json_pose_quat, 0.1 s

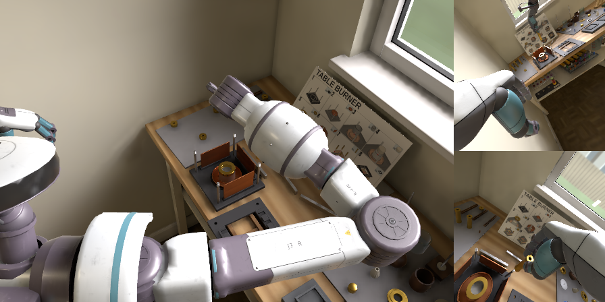R 566 -469 242, 0 0 -100, 53 -85 0, 9, tips 22 45 152, 33 74 154, 9 74 154. L 501 170 257, 1 0 -100, -49 87 0, 58, tips 21 -19 153, 30 -97 154, 6 -97 155. Base. Camera -247 -382 1100, 66 1 -75, 1 -100 0
{"right": {"position": [0.566, -0.469, 0.242], "rotation": [0.001, -0.961, -0.275, 0.000], "gripper": 0.009, "thumb": [0.022, 0.045, 0.152], "index": [0.033, 0.074, 0.154], "middle": [0.009, 0.074, 0.154]}, "left": {"position": [0.501, 0.170, 0.257], "rotation": [0.003, -0.255, 0.967, -0.002], "gripper": 0.058, "thumb": [0.021, -0.019, 0.153], "index": [0.030, -0.097, 0.154], "middle": [0.006, -0.097, 0.155]}, "base": [0.000, 0.000, 0.000]}

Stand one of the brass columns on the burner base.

{"right": {"position": [0.566, -0.469, 0.239], "gripper": 0.000, "thumb": [0.023, 0.059, 0.147], "index": [0.032, 0.065, 0.151], "middle": [0.009, 0.066, 0.150]}, "left": {"thumb": [0.022, -0.019, 0.153], "index": [0.030, -0.096, 0.155], "middle": [0.006, -0.097, 0.154]}}
